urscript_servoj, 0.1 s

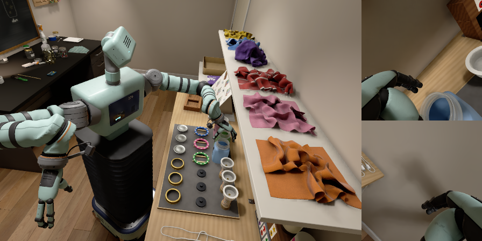R joints 112 117 -84 127 -145 126 -136, 359 -461 321, 0 0 -100, 50 -87 0, 81, tips 13 -10 103, 18 89 104, 3 90 105. L joints 63 60 -45 111 89 -125 127, 534 255 162, 0 0 -100, -86 -51 0, 81, tips 13 10 103, 20 -89 104, 5 -89 105. Torso joints 253. Base. Camera 759 -533 852, -42 67 -61, 81 58 7
servoj([1.9617, 2.0424, -1.4611, 2.2245, -2.5377, 2.1927, -2.3748]) # right
rq_move(0) # right
set_thumb([0.013, -0.010, 0.103]) # right
set_index([0.018, 0.089, 0.104]) # right
set_middle([0.003, 0.090, 0.105]) # right
servoj([1.0919, 1.0430, -0.7775, 1.9416, 1.5462, -2.1839, 2.2163]) # left
rq_move(0) # left
set_thumb([0.013, 0.010, 0.103]) # left
set_index([0.020, -0.089, 0.104]) # left
set_middle([0.005, -0.089, 0.105]) # left
set_torso([0.253])
set_base([0.000, 0.000, 0.0000])

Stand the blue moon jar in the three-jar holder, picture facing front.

servoj([1.0765, 1.0360, -0.7807, 1.9395, 1.5207, -2.1690, 2.2094]) # left
set_thumb([0.013, 0.008, 0.104]) # left
set_index([0.020, -0.085, 0.105]) # left
set_middle([0.005, -0.086, 0.105]) # left
set_base([0.000, 0.000, -0.0004])
